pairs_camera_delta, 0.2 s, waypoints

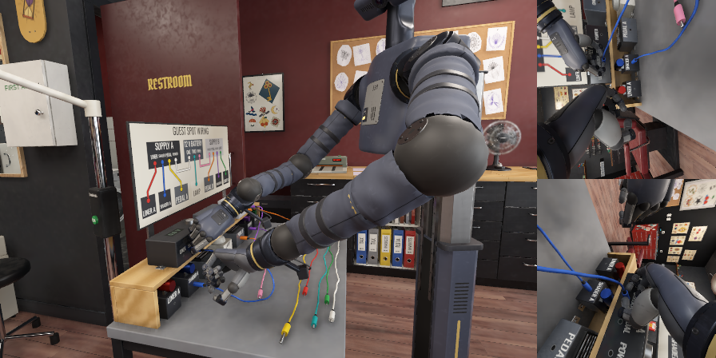R -200 196 787, -64 70 31, -29 16 -94, 5, tips 17 32 106, 18 60 109, 7 45 62, -10 43 56, -22 42 51. L -126 255 619, -64 74 -20, 49 19 -85, 8, tips 17 -31 107, 18 -63 108, 7 -44 74, -10 -40 66, -22 -39 60. Base. Camera 435, -3 -99 -16

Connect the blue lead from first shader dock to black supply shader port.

R: position x=+9 y=-10 z=-1 rotation rx=+0.1 ry=+0.1 rz=+0.1 grip=+4 thumb thumb_x=+0 thumb_y=-3 thumb_z=+0 index index_x=-1 index_y=+4 index_z=+0 middle middle_x=+0 middle_y=-1 middle_z=+4 ring ring_x=+0 ring_y=+0 ring_z=+2 little little_x=+0 little_y=-1 little_z=+1 | L: position x=+10 y=-3 z=+17 rotation rx=-0.4 ry=-4.7 rz=-0.9 grip=-1 thumb thumb_x=+0 thumb_y=+0 thumb_z=+0 index index_x=+0 index_y=+0 index_z=+0 middle middle_x=+0 middle_y=+0 middle_z=+0 ring ring_x=+0 ring_y=+0 ring_z=+0 little little_x=+1 little_y=+0 little_z=+0 | base forward=+0 left=+0 turn_left=+0.1
